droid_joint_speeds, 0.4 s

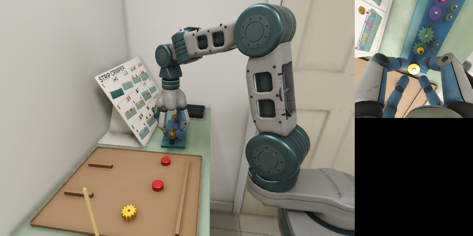R joints -3 35 9 103 0 67 165, 526 -183 874, 0 0 -100, -95 31 0, 37, tips 0 -28 157, 29 0 157, 0 28 157, -28 0 158. Torso joints 448. Base. Camera 377 440 1232, 18 -88 -44, -98 -20 0

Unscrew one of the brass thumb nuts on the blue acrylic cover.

[-0.01, 0.01, 0.04, 0.04, 0.00, -0.08, 0.02, 0.83, 0.000, -0.001, 0.001, 0.000, 0.000, 0.002, 0.000, 0.001, 0.003, -0.008, 0.000, 0.003, 0.000, 0.000, 0.000, 0.000]
